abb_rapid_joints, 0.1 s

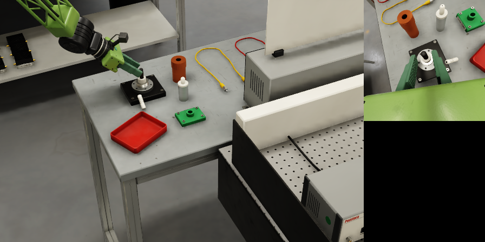R joints -15 36 113 -112 26 -41, 926 129 87, 69 -24 -68, -32 -95 0, 34. Torso joints 613. Camera 222 -1301 1191, 39 66 -64, 84 -53 -3
MoveAbsJ [-14.8,36.3,112.6,-112.4,26.0,-40.8], vmax, fine, tool0;
g_MoveTo 34.0;
Set_torso [613.2];

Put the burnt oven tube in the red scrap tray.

MoveAbsJ [-14.4,37.4,111.8,-113.8,25.9,-39.8], vmax, fine, tool0;
